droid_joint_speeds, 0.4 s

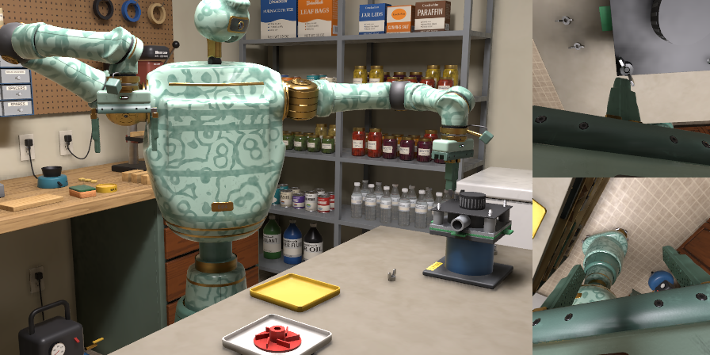R joints 145 54 -123 124 -93 101 -151, 362 -241 333, 0 0 -100, 0 -100 0, 110. L joints 80 97 -77 100 -122 106 -6, 335 567 200, 0 0 -100, 40 -92 0, 0. Torso joints 374. Base. Camera 1692 -228 493, -96 22 -18, 22 98 0

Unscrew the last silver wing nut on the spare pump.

[0.00, 0.00, 0.00, 0.00, 0.00, 0.00, 0.01, 0.00, 0.00, -0.08, 0.02, 0.01, -0.03, 0.02, 0.07, 1.00, 0.000, 0.000, 0.000, 0.000]
